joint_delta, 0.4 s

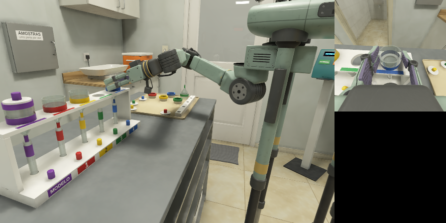R joints 18 106 -76 132 -136 96 -88, 649 340 201, 87 31 -38, 34 -94 1, 56. Torso joints 618. Base. Camera 22 837 343, 56 -77 -32, -80 -59 2

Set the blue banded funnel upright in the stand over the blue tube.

R500500500500500500500514 B500500500
